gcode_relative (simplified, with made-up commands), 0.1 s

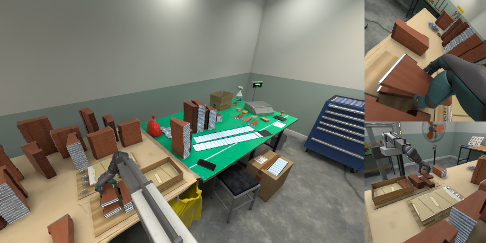R 735 28 128, 0 0 -100, 32 95 0, 59, tips 15 11 122, 23 85 123, 6 85 123, -8 28 66, -17 31 57. Base. Camera 19 107 904, 63 -62 -48, -70 -71 0

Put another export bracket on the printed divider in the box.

G91 G1 X-2.1 Y-14.1 Z-0.1 A0.0 B0.0 C-6.3 S44.5
